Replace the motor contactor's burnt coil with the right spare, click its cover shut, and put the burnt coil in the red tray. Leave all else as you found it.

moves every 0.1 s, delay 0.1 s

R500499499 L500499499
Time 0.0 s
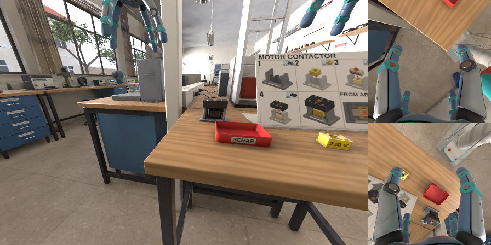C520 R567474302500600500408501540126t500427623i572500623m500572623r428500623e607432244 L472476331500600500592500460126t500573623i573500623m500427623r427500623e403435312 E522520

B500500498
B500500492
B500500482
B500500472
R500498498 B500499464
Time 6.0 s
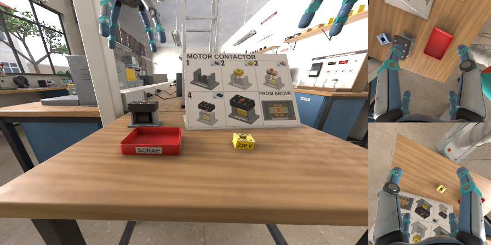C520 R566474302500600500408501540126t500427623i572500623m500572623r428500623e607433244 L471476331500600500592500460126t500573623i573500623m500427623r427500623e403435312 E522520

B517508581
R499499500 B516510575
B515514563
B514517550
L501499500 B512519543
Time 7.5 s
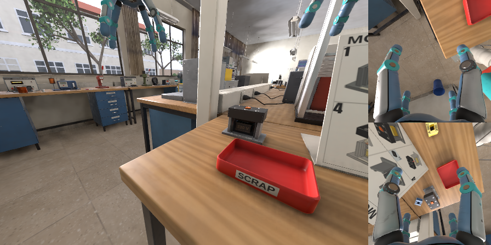C520 R566474302501600500408501540126t500427623i572500623m500572623r428500623e608433244 L471476331500600499592500460126t500573623i573500623m500427623r427500623e403435312 E522520

hold
hold
hold
L500499499
hold
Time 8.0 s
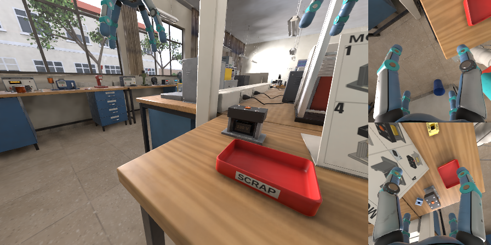C520 R566474302500600500408501540126t500427623i572500623m500572623r428500623e607433244 L472476331500600499592500460126t500573623i573500623m500427623r427500623e403435312 E522520

hold
hold
B500500500 E491504
E468514
E435528
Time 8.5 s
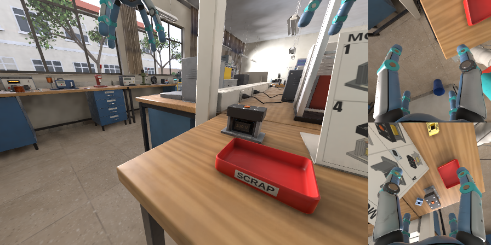C521 R563473305501600500407501536126t500427623i572500623m500572623r428500623e606432249 L467476330500600499593500464126t500573623i573500623m500427623r427500623e400435308 E520521

R502498499 L502499500 E407540
R504500500500501500500 L504499501 E393546
L500498498 E400543
R498497497 E426531
R497499500500499500500 L498499498
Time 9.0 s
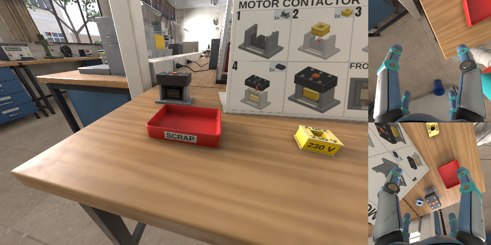C533 R518468328501600500401501488126t500427623i572500623m500572623r428500623e583427300 L421471304500600500599500513126t500573623i573500623m500427623r427500623e373430253 E492533

hold
R500499499
hold
hold
hold
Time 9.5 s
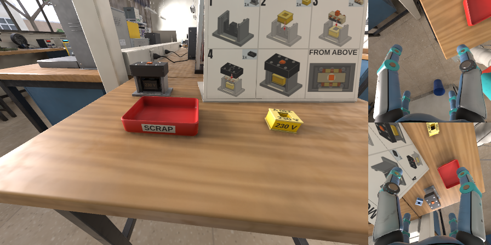C534 R511468329501600500402501480126t500427623i572500623m500572623r428500623e578427305 L416470300500600499598500519126t500573623i573500623m500427623r427500623e371429245 E488534

hold
Li501500499r499500499
Li507500497r493500497
Li514500493r486500493
Li514500492r486500492
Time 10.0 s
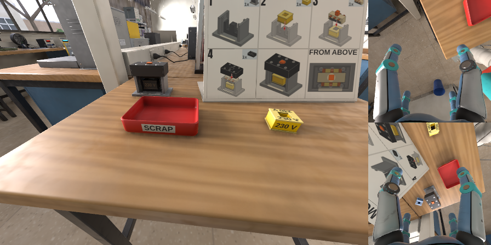C534 R511468329501600500402501480126t500427623i572500623m500572623r428500623e578427305 L416470300500600499598500519126t500573623i579500621m500427623r421500621e371429245 E488534

Li514500491r486500491
Li511500492r489500492
Li509500493r491500493
hold
hold
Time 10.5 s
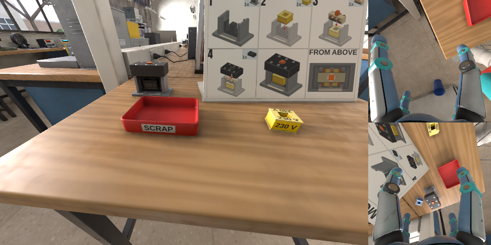C534 R511468329501600500402501481126t500427623i572500623m500572623r428500623e578427305 L416470300500600499598500519126t500573623i595500610m500427623r405500610e371429245 E488534

R492504499500493500500t500508500i492500500m500492500r508500500 L503503502500490500500
R482511499500484500500t500511501i492500502m500492502r508500502 L506508505500479500500
R472519500500476500500t500515504i477500505m500477505r523500505 L508513507500468500500
R467524503500470501500t500502499i497500499m500497499r503500499 L510516509501460500500
R466526506500466501500i501500498m500501498r499500498e469518507 L512518510501455500500e507499510
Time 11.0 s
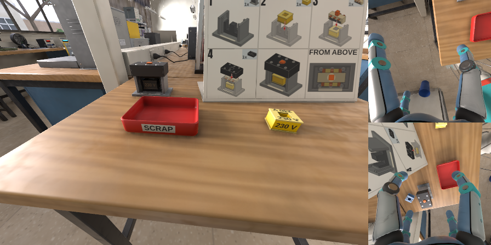C534 R500476330500600500414500449103t500440626i557500627m500557627r443500627e568432308 L420476303500600500580500560126t500573623i596500609m500427623r404500609e373430248 E488534

R467526509500466501500i506500497m500506497r494500497e467517505 L513520511501452499500e509498511
R469526513501466500500t500501499i501500498m500501498r499500498 L514519511501451499500
R471526517501466500500t500511501i484500501m500484501r516500501 L513519510501451500500
R472526521501466501500t500527500i462500497m500462497r538500497 L513520511500451500500
R474525523501467501500t500499499i502500499m500502499r498500499 L513520511500451500500
